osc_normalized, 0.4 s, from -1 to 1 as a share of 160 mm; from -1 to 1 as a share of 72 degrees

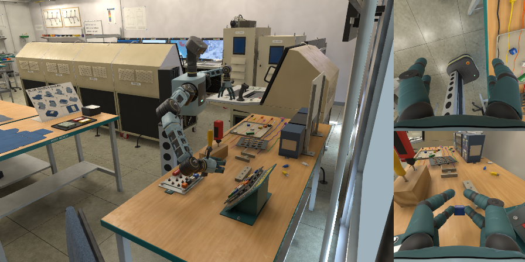R 335 -515 94, 47 83 -31, 87 -50 0, 14, tips 19 -15 131, 19 15 131, -19 16 131, -19 -16 131. L 201 470 197, 0 0 -100, 86 -50 0, 112, tips 19 66 131, 19 -66 131, -19 -66 131, -19 66 131. Base. Camera 534 -1678 703, -25 90 -35, 97 26 -1

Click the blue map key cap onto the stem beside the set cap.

[0.006, 0.004, -0.107, 0.001, 0.000, -0.002, 0.76, 0.000, 0.000, 0.000, 0.000, 0.000, 0.000, 0.000, 0.000, -0.006, 0.000, 0.006, -0.006, 0.000, 0.000, 0.000, 0.000, 0.000, 0.000, -1.00, 0.000, 0.000, 0.000, 0.000, 0.000, 0.000, 0.000, 0.000, 0.000, 0.000, 0.000, 0.000, 0.000, 0.000, 0.000]
